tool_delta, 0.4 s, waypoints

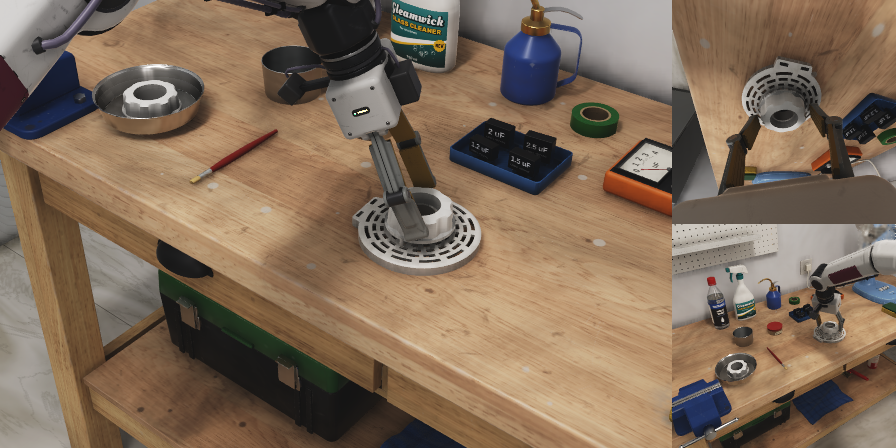R 89 634 898, 39 92 -6, 16 0 99, 86. Camera 685, 0 60 80, 100 0 0

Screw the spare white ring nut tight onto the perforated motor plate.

R499498500483500460500
